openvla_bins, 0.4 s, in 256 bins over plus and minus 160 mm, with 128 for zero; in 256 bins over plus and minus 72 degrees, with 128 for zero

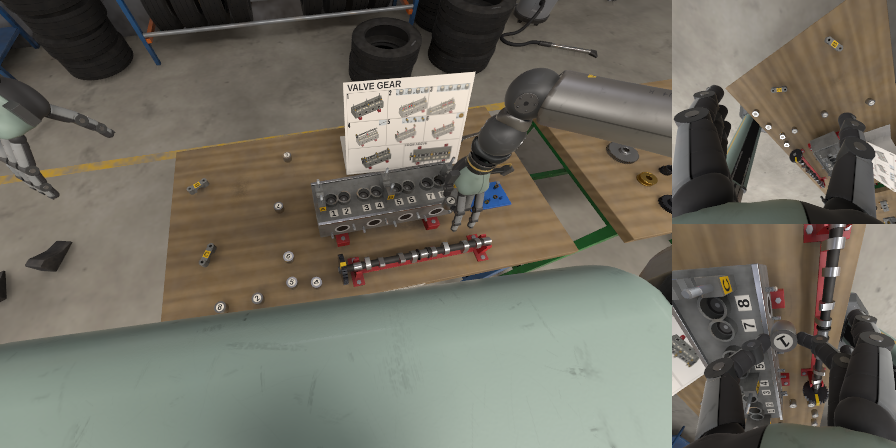R 310 -64 694, 0 44 90, 21 88 -43, 27, tips 0 -24 145, 23 77 146, 0 21 146, -23 77 146. L -494 -126 488, 0 44 90, 43 -81 40, 126, tips 0 76 145, 23 -74 147, 0 -74 147, -23 -74 147. Base. Camera 783, 0 -44 -90

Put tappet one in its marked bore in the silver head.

58 109 109 128 128 128 25 128 128 128 128 128 128 128 128 128 128 128 128 128 128 128 128 128 128 255 128 128 128 128 128 128 128 128 128 128 128 128 128 128 128
